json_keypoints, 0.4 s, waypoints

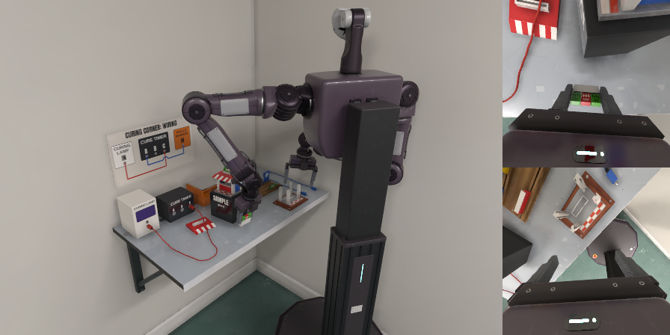R 268 84 151, 2 13 -99, -21 -97 -13, 110. L 175 356 63, 27 11 -96, 48 -88 3, 52. Base. Camera -1025 612 828, 89 -21 -40, -24 -97 -1
{"right": {"points": [265.4, 67.7, 269.4, 281.5, 146.7, 159.3, 254.8, 20.7, 141.7]}, "left": {"points": [142.7, 343.2, 177.7, 192.0, 324.9, 64.1, 158.0, 387.8, 61.7]}, "base": [0.0, 0.0, 0.000]}

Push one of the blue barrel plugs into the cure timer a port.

{"right": {"points": [265.2, 67.9, 270.0, 281.3, 146.9, 159.9, 254.6, 20.9, 142.3]}, "left": {"points": [163.5, 344.7, 175.4, 192.0, 322.7, 55.8, 155.2, 382.0, 56.4]}, "base": [0.1, 0.1, -0.001]}
